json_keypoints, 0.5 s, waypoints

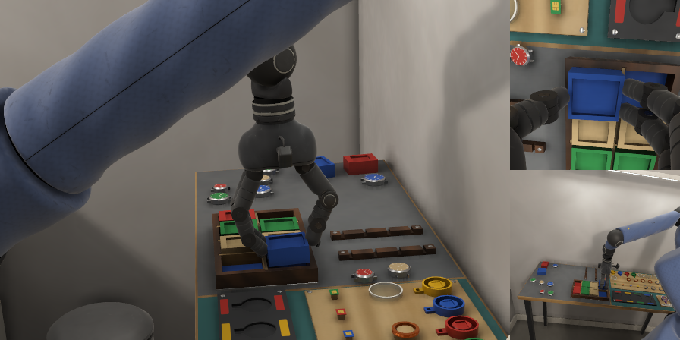R 582 -189 62, 2 -6 -100, -82 57 -5, 55, tips 0 -39 176, 15 38 178, -15 38 178. Base. Camera -157 -1076 550, 58 75 -32, 78 -62 -5
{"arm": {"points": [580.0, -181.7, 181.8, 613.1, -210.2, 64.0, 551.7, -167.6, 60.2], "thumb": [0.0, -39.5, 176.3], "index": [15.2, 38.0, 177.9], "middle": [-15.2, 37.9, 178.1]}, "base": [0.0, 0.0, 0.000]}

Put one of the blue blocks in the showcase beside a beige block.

{"arm": {"points": [580.6, -183.2, 172.9, 607.1, -204.8, 54.0, 557.4, -170.3, 52.0], "thumb": [0.0, -27.1, 173.4], "index": [15.2, 28.3, 175.9], "middle": [-15.2, 28.6, 176.3]}, "base": [0.1, 0.1, 0.000]}
